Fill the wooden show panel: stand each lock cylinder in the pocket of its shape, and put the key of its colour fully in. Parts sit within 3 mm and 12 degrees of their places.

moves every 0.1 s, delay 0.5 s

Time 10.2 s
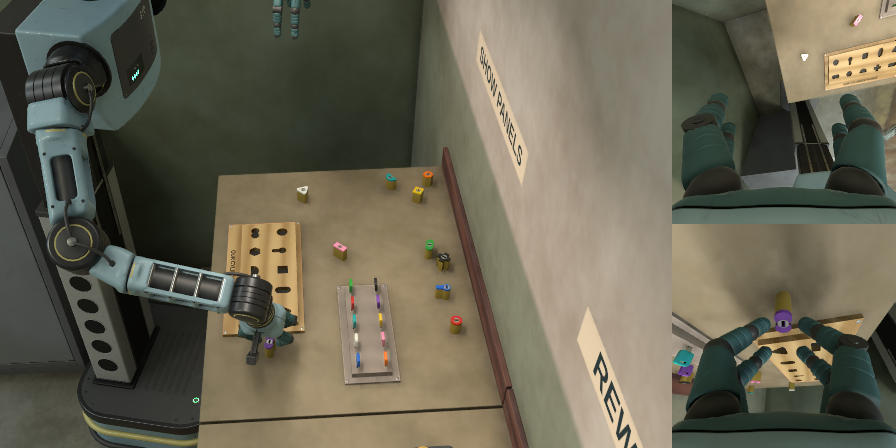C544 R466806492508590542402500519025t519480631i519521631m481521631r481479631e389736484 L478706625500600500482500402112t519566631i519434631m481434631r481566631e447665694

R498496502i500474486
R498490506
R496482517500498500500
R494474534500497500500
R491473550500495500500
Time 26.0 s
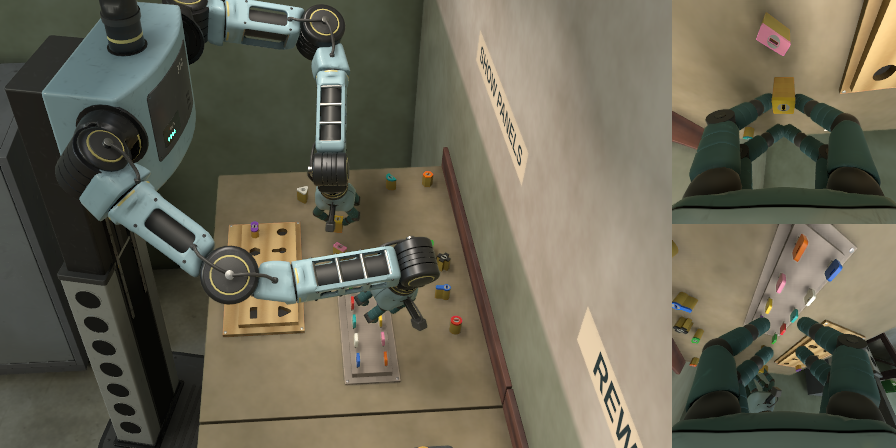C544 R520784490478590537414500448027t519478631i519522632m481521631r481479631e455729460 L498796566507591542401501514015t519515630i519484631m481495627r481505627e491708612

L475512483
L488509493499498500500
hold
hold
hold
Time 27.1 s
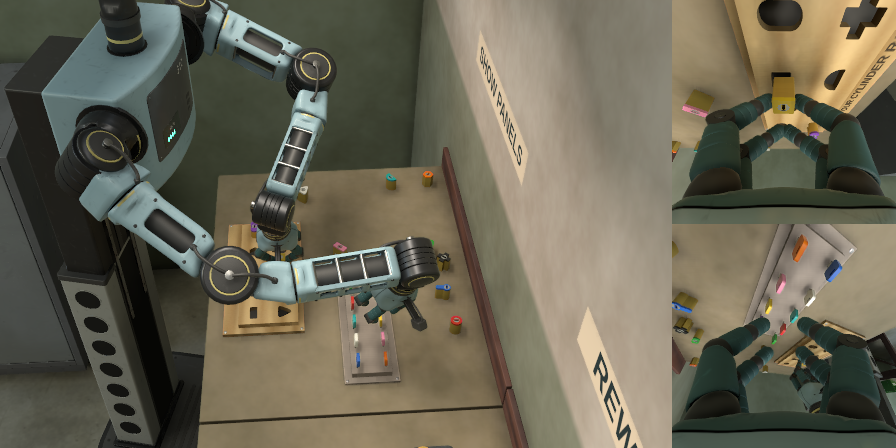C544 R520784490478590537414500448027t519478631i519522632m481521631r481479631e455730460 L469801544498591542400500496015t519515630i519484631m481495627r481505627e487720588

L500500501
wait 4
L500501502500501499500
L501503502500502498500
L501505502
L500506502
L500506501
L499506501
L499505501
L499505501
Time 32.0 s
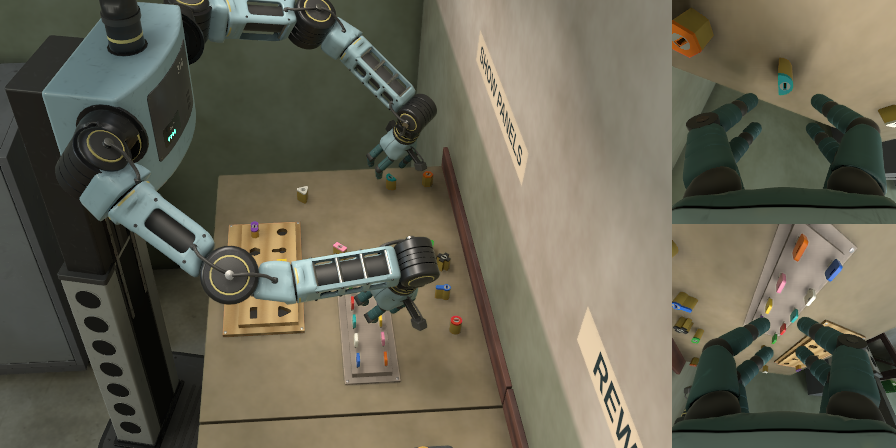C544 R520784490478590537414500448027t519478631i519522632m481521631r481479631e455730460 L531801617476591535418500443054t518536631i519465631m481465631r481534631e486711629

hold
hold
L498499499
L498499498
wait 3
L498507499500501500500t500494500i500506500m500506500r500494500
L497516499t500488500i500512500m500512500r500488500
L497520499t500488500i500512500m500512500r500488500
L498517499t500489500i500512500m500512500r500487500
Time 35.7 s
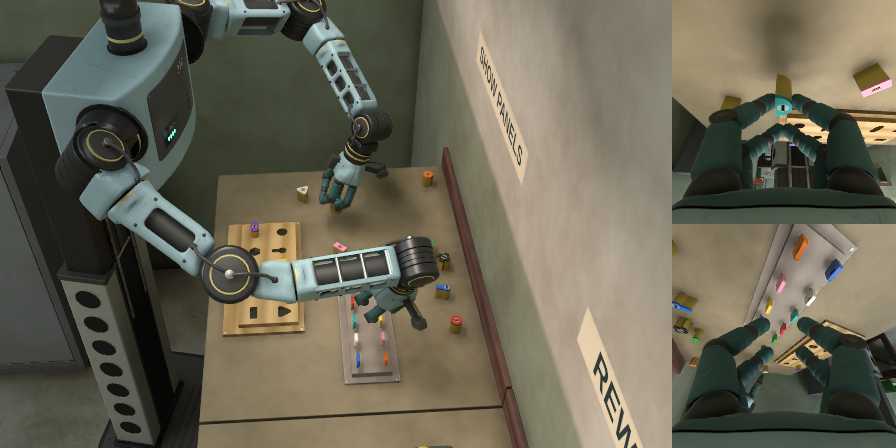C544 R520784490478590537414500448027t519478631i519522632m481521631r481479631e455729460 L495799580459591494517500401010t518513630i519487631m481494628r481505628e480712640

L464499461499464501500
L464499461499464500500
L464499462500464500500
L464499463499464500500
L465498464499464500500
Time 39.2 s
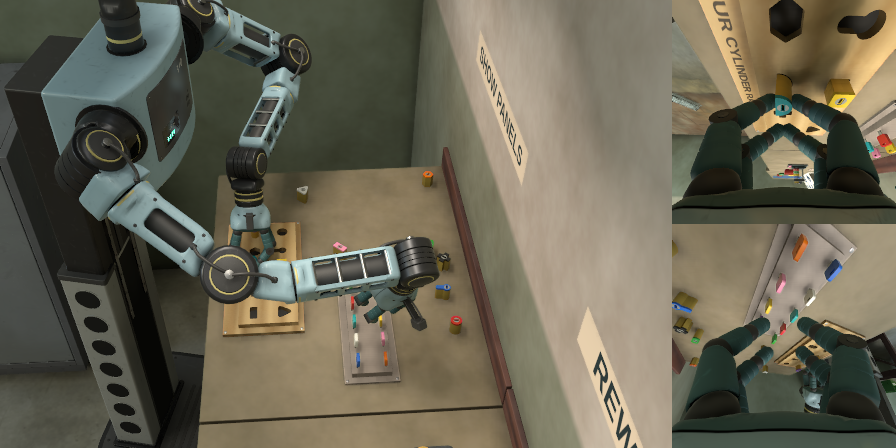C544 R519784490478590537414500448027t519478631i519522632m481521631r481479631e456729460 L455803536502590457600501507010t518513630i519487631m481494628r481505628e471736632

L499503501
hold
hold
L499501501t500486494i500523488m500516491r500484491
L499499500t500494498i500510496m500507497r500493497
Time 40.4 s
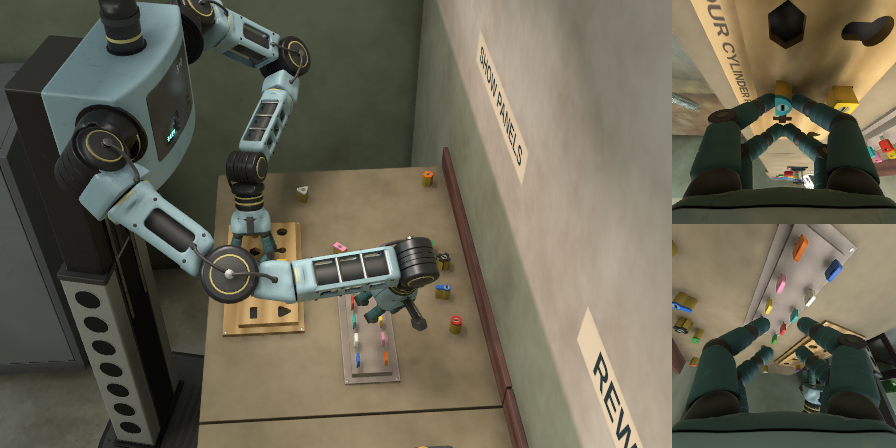C544 R520784490478590537414500448027t519478631i519522632m481521631r481479631e456729460 L455805536502591458600501508013t518515630i519485631m481493628r481506629e471737632

L563499548500476500500
L563500548500475500500
L563500548501475499500i500501500m500498500
L563499549501475499500
L563499549501475499500e494484513
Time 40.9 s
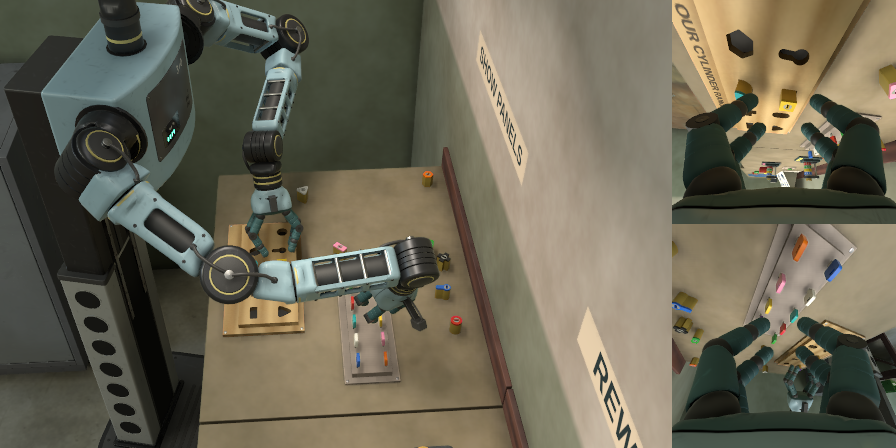C544 R520784490478590537414500448027t519478631i519522632m481521631r481479631e456729460 L470798547511590459596501527056t518536630i519463630m481468631r481531631e470729642

L562499549500475499500e497485509
L562499549500475499500
L562499549501475499500
L562499549501475499500
L561499549501475500500
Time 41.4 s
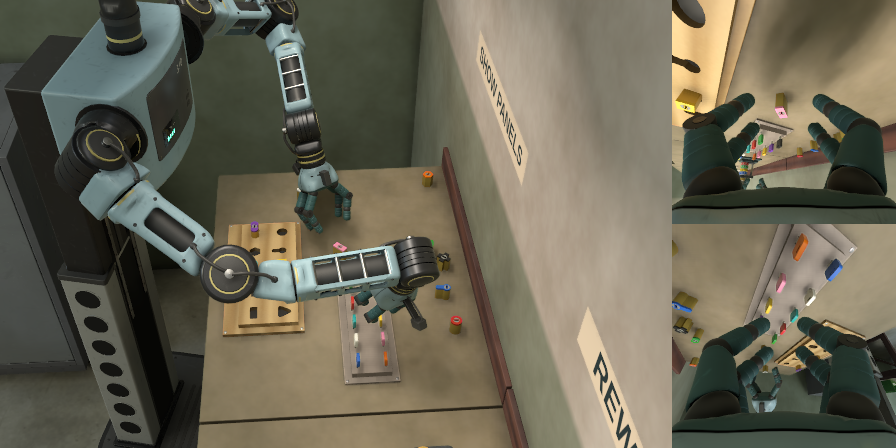C544 R520784490478590537414500448027t519478631i519522632m481521631r481479631e455729460 L498799568524591466580501560059t518537631i519462631m481463631r481537631e464720654

L561499549500475500500
L561499549501475499500
L560499548501475499500e518503484
L557499545501476499500
L551499540501479499500
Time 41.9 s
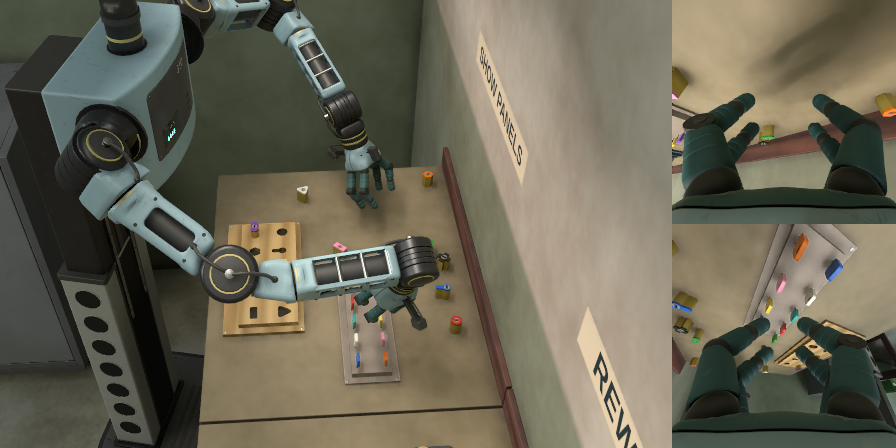C544 R520784490478590537414500448027t519478631i519522632m481521631r481479631e455729460 L526799589535591477553501585059t518537631i519462631m481463631r481537631e463715656

L537501529501484499500
L522503518501490499500
L509504508
L502504503
L499503499
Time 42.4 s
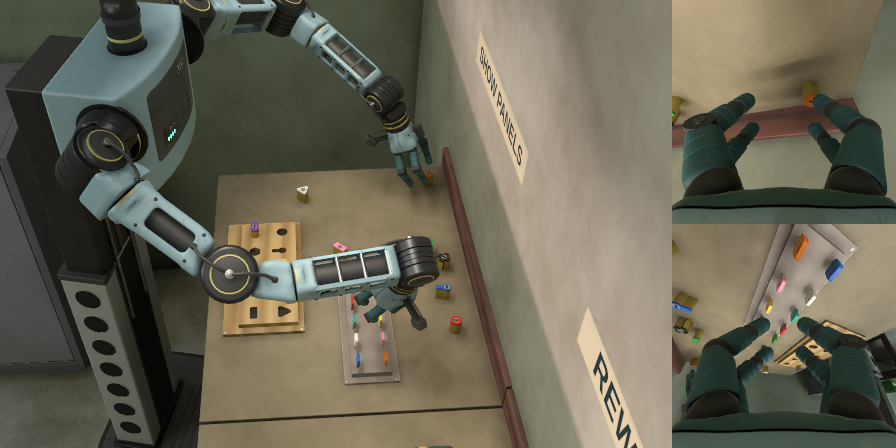C544 R520784490478590537414500448027t519478631i519522632m481521631r481479631e455730460 L552799610541591491520501598059t518537631i519462631m481463631r481537631e469716651

L499502499500500500500
hold
hold
hold
hold
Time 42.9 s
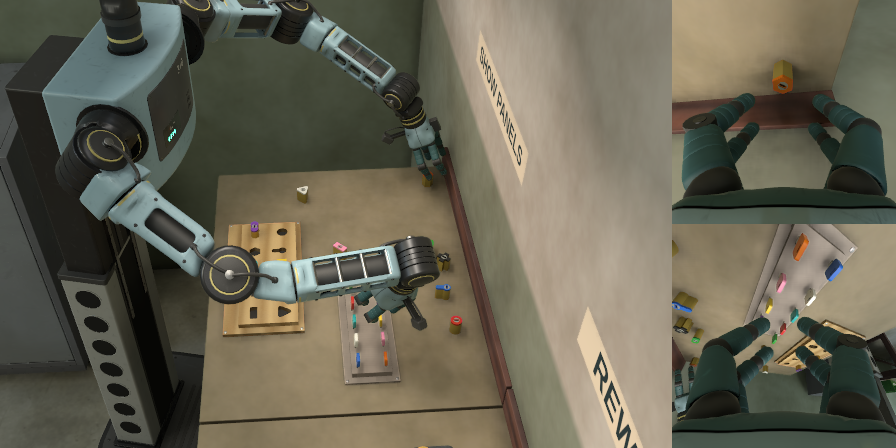C544 R520784490478590537414500448027t519478631i519522632m481521631r481479631e455730460 L560800617542591496508500600059t518537631i519462631m481463631r481537631e473718646

hold
hold
hold
L498498498
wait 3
L498507500t500494500i500506500m500506500r500494500
L498515499500499500500t500488500i500512500m500512500r500488500
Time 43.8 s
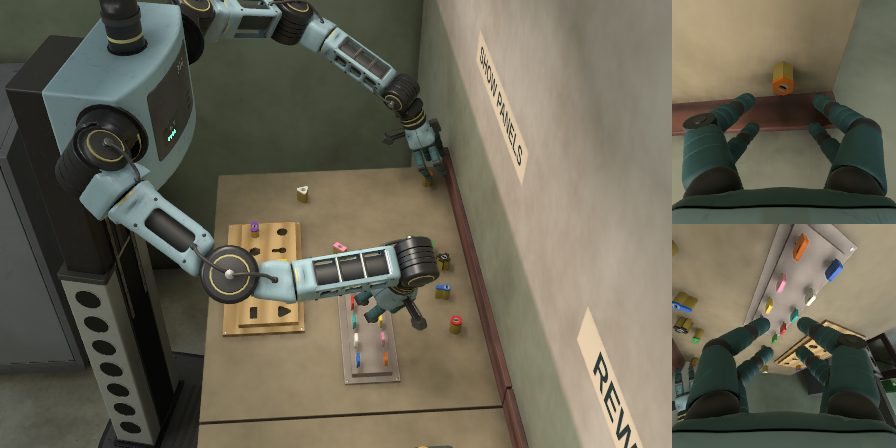C544 R520784490478590537414500448027t519478631i519522632m481521631r481479631e455730460 L560801617542591496508500600059t518537631i519462631m481463631r481537631e473718646

L498519499t500488500i500512500m500512500r500488500
L498517499t500488500i500512500m500512500r500488500
L498510499t500489500i500511500m500511500r500488500
Lt500489500i500511500m500511500r500488500
Lt500489500i500511500m500511500r500488500
Lt500496500i500510500m500507500r500495500
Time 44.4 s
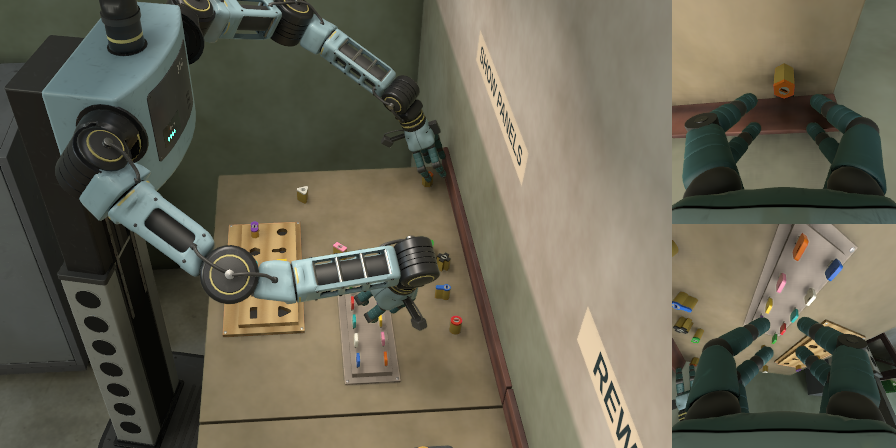C544 R520784490478590537414500448027t519478631i519522632m481521631r481479631e455730460 L560803616542591496508500600050t518532631i519466631m481467631r481533631e473719645

Lt500502500i500499500r500495500
L499500500t500497499i500503499m500501500r500499500
L497497499500501500500t500488496i500514495m500511496r500488495
L493490496500504500500t500481493i500525489m500520490r500479489
L484482489500510500500t500479490i500531484m500525486r500474485
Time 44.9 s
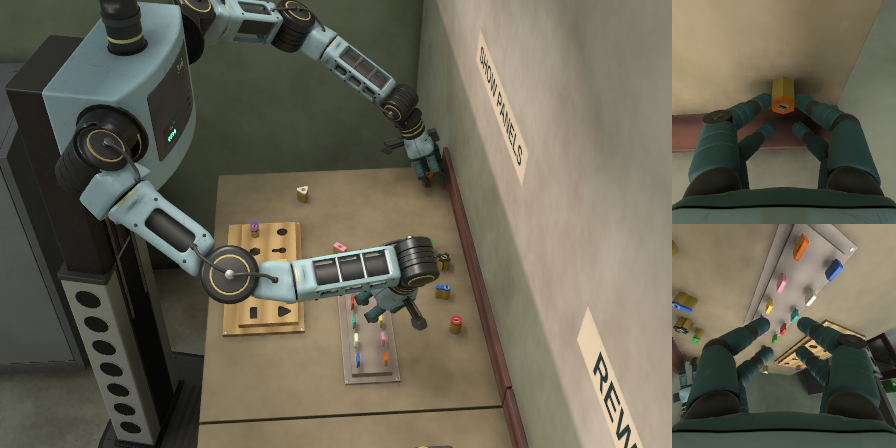C544 R520784490478590537414500448027t519478631i519522632m481521631r481479631e455730460 L560807616542591497507500600019t518516631i519481631m481483631r481516631e474721643

L472475481500518500500m500519488r500480488
L460476474500526500500i500532484m500519489
L453483470500532500500
L449491467500534500500t500481492
L448496466500535500500
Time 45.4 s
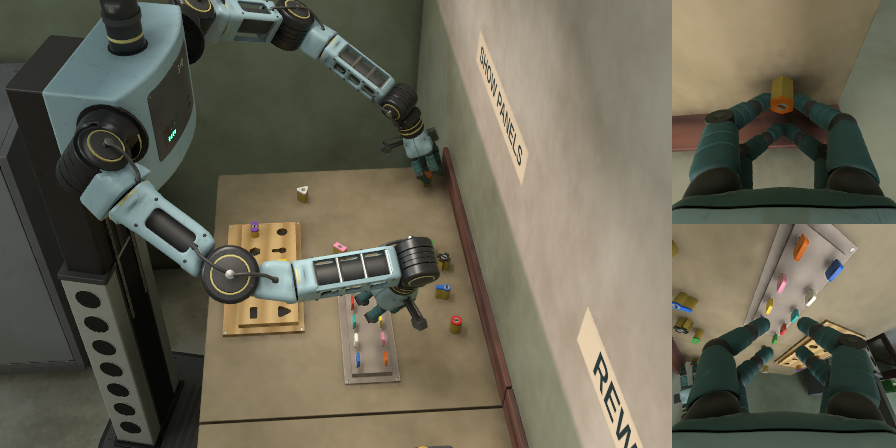C544 R520784490478590537414500448027t519478631i519522632m481521631r481479631e455730460 L559806615542591495510500599017t518514631i519481632m481494628r481505628e473721644

L448499466500535500500e489492511
L447499466499536500500e491492509
L447499466499536501500
L446499466499536501500
L446499467500535501500
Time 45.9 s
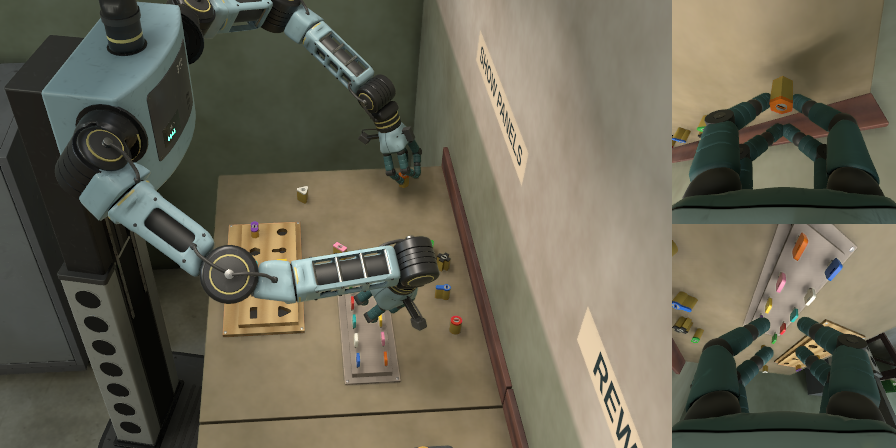C544 R519784490478590537414500448027t519478631i519522632m481521631r481479631e455730460 L542799604537591480548500588016t518514631i519481632m481494628r481504628e466715654

L446499467500535501500
L446499467500535500500
L446499468499536500500
L446499468499536500500
L446499469500535501500
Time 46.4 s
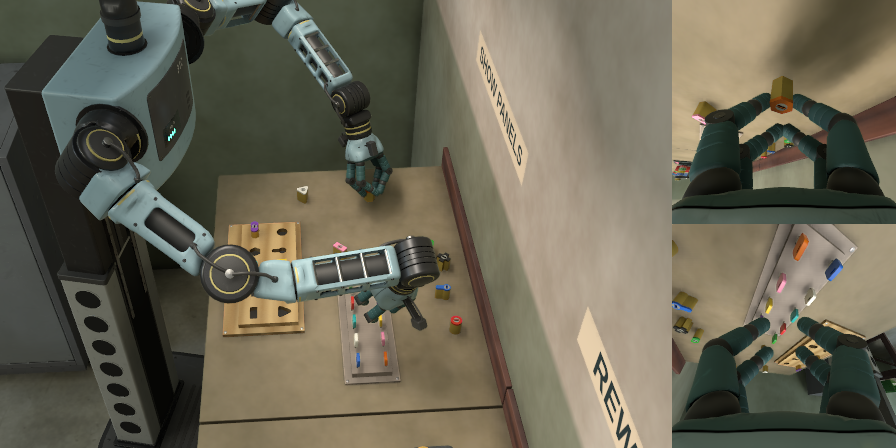C544 R520784490478590537414500448027t519478631i519522632m481521631r481479631e455729460 L519799590522591464585500552016t518514631i519481632m481494628r481504628e461712659

L446499469500535501500
L446499470500535501500e515508486
L446500470500535500500
L447499470500535500500
L447499471500535500500
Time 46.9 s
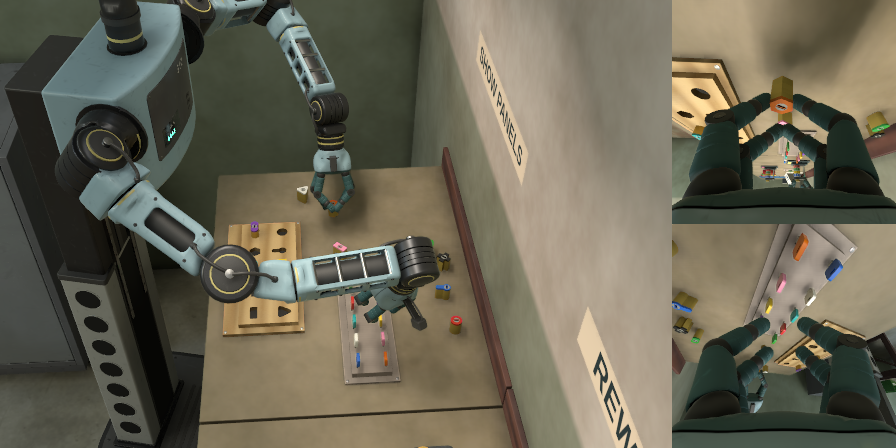C544 R520784490478590537414500448027t519478631i519522632m481521631r481479631e455729460 L496799577502591458600500503016t518514631i519481632m481494628r481504628e461713659

L448499471500535501500
L449499472500533501500
L452499474500531500500
L461500480500526500500
L473502486500518500500
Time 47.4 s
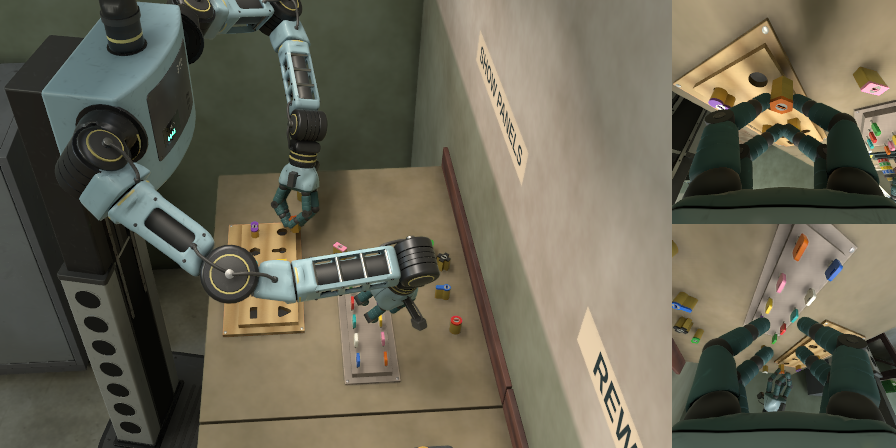C544 R520784490478590537414500448027t519478631i519522632m481521631r481479631e456729460 L473799564481591463588500453016t518514631i519481632m481494628r481504628e466717653

L485504493500510500500
L493505497
L497504499
hold
hold
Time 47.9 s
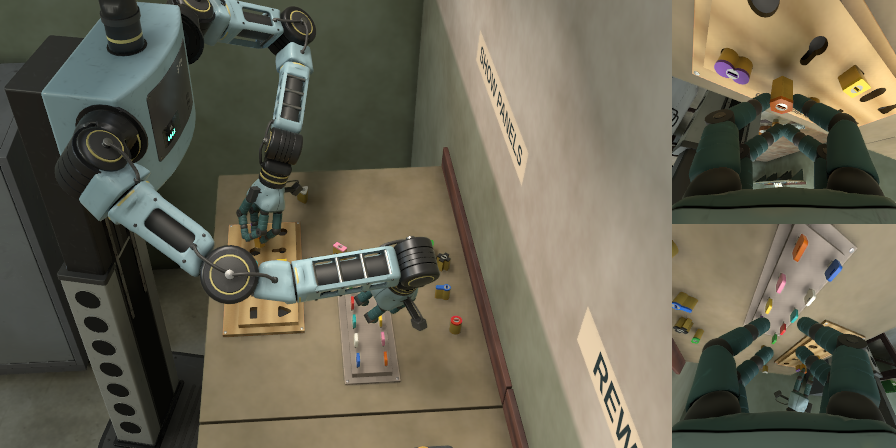C544 R520784490478590537414500448027t519478631i519522632m481521631r481479631e455729460 L453799554466591476559500419016t518514631i519481632m481494628r481504628e474724641

hold
hold
hold
hold
hold
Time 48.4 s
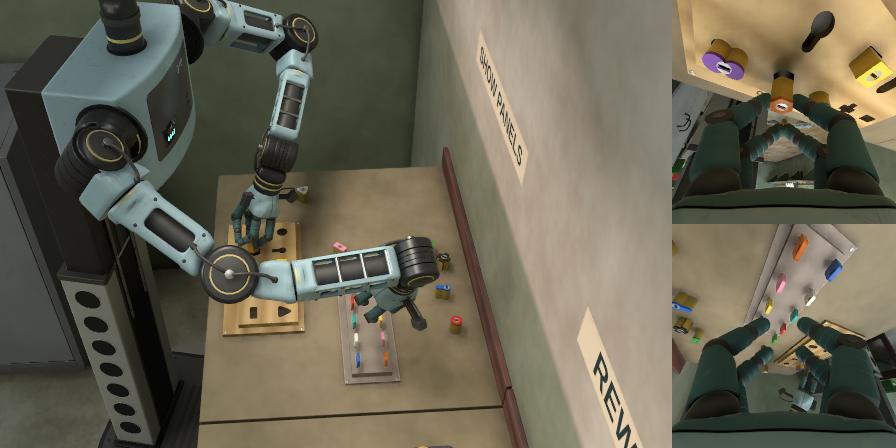C544 R520784490478590537414500448027t519478631i519522632m481521631r481479631e455729460 L451801552464591478554500416016t518514631i519481632m481494628r481504628e475726637

hold
hold
L499500501
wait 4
L500501500501501501500
L502503500502501502500
L502505500t501482492i500532483
L501506500
L499506500
L499506500
L499505500
L499505501
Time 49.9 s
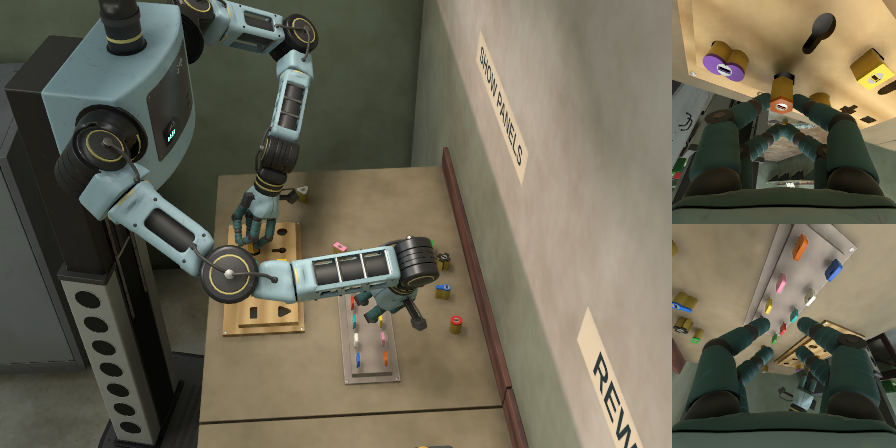C544 R520784490478590537414500448027t519478631i519522632m481521631r481479631e455729460 L451801553463591479553502415016t518514631i519481632m481494628r481504628e475727636

L499505501
L499505500e502500497
hold
hold
hold
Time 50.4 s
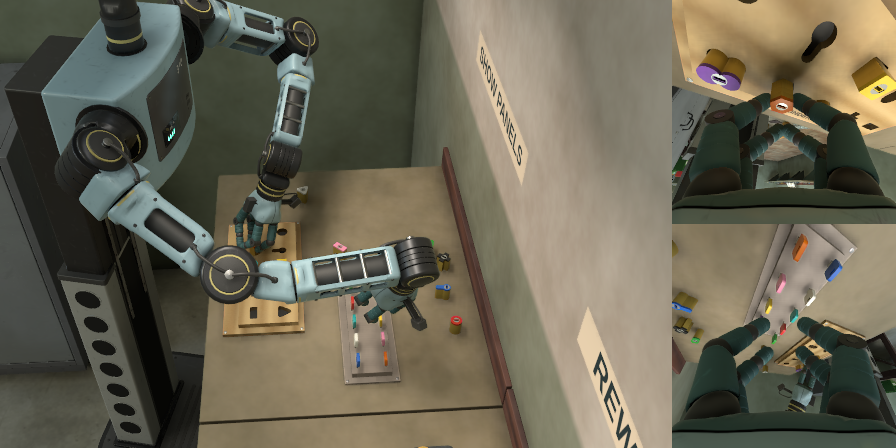C544 R520784490478590537414500448027t519478631i519522632m481521631r481479631e455729460 L452804552462590479553503415016t519514631i519482632m481494628r481504628e475728635

L499501501t500486494i500525488m500515492r500485492
L499499501t500495498i500509497m500505497r500495497
L499495501t500501500i500499500m500499500r500501500
L500489503t500503500i500497500m500497500r500503500
L504483512500502500500t500505500i500495500m500495500r500505500
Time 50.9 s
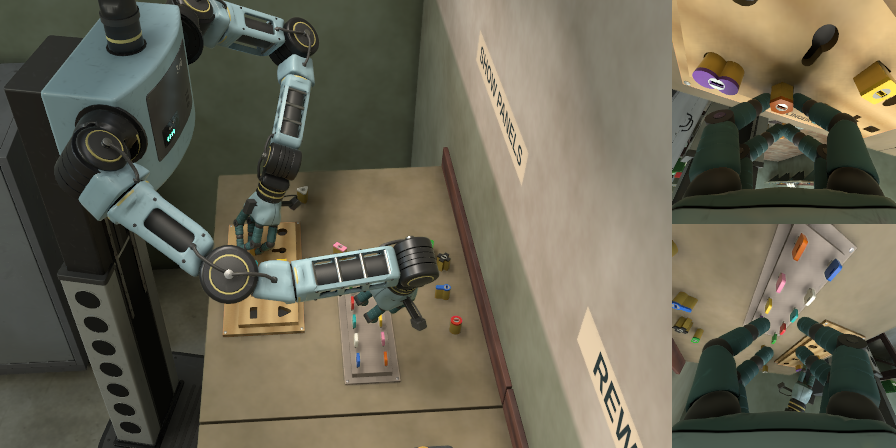C544 R519784490478590537414500448027t519478631i519522632m481521631r481479631e456729460 L452805552463591479553503415016t519514631i519482631m481494628r481504628e476728635

L510480523500503500500t500517500i500484499m500481502r500521502
L519485540500505500500t500528499i500478499m500472503r500530503
L526492553499507500500t500520499i500485499m500474502r500527502
L530497562499509500500t500509500r500518501
L532499565499509499500m500491500
L532499566499509499500
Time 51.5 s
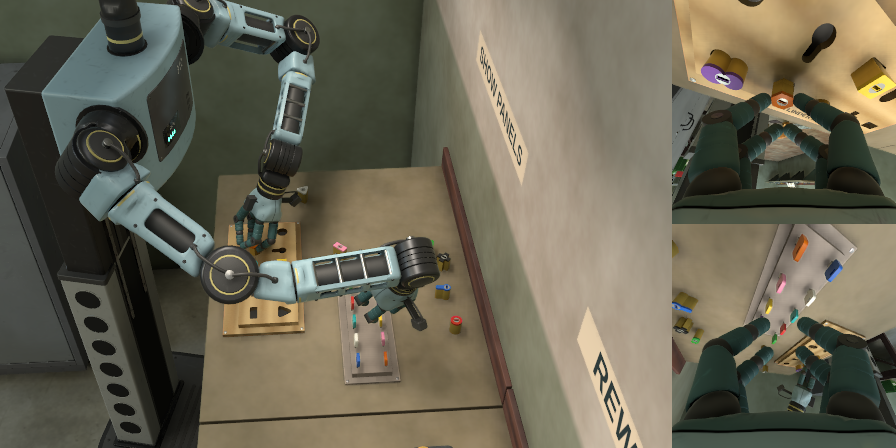C544 R520784490478590537414500448027t519478631i519522632m481521631r481479631e455729460 L452802554463590480553503415023t519518631i519478632m481491628r481507628e476726636

L532500565500509499500
L529500560500509499500
L525500552500508500500r500501500
L518502537
L510504522500503500500
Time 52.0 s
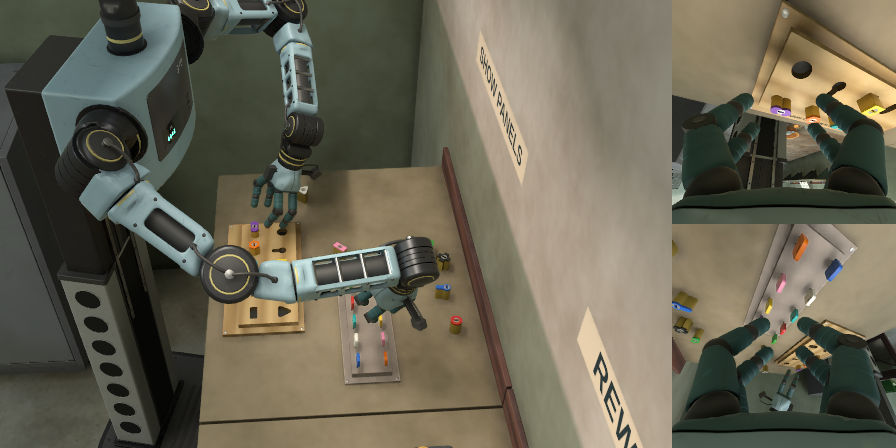C544 R520784490478590537414500448027t519478631i519522632m481521631r481479631e455729460 L463798575461590482544501410064t519540631i519461631m481463631r481537631e468716652

L504505510
L501505503
hold
hold
hold
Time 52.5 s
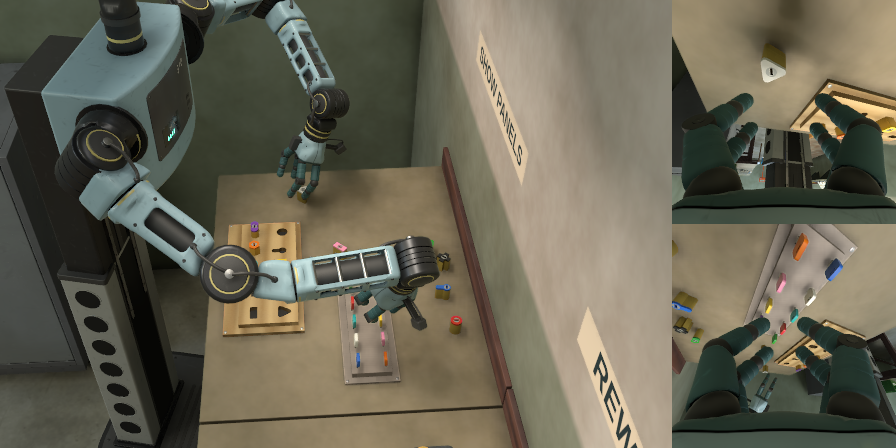C544 R520784490478590537414500448027t519478631i519522632m481521631r481479631e455729460 L475798599460590485534500406063t519540631i519460631m481461631r481539631e460709661

hold
hold
hold
hold
L499508499501501500500t500489500i500512500m500512500r500488500e507502495
